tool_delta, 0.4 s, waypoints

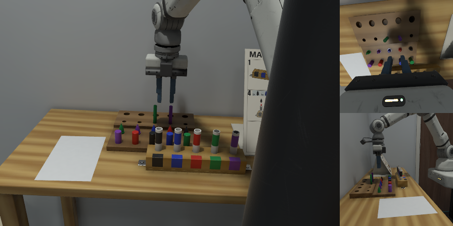R 2 334 802, 1 100 -1, 100 -1 -2, 23. Base. Camera 463, 2 43 90, 100 -4 0

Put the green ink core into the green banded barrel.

R548469518500501500500
